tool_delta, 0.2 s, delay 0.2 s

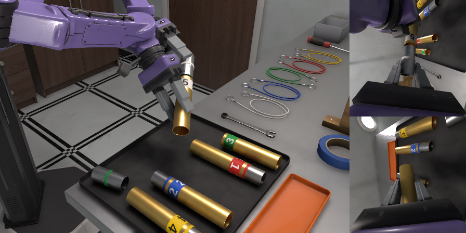R 11 405 622, 47 71 -53, -68 67 30, 38. L 24 352 784, 59 33 -74, -10 93 34, 35. Camera 553, 0 56 83, 100 0 0

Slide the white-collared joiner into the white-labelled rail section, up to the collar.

R500500499500500500490 L508500509500500500490
